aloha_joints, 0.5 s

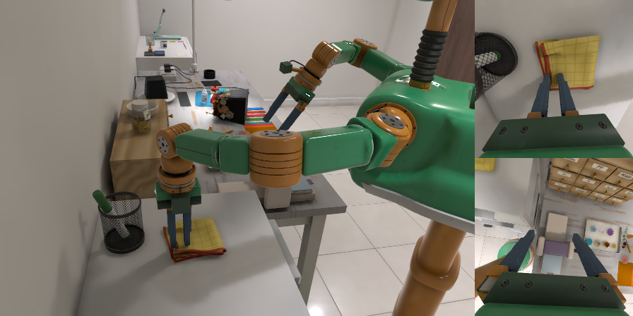R joints 101 40 -85 125 -99 75 37, 380 -37 138, 40 30 -86, 75 -65 12, 80. L joints 106 68 -119 82 -82 78 -29, 369 363 24, 0 0 -100, -65 -76 0, 16. Torso joints 798. Camera -5 765 523, 46 -74 -49, -84 -55 5
[1.856, 1.194, -2.072, 1.429, -1.435, 1.353, -0.509, 0.20, 1.769, 0.701, -1.491, 2.180, -1.734, 1.303, 0.650, 1.00, 0.798]

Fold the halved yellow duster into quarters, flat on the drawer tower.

[1.941, 1.202, -2.033, 1.427, -1.426, 1.476, -0.435, 0.22, 1.769, 0.701, -1.491, 2.179, -1.734, 1.303, 0.650, 1.00, 0.798]
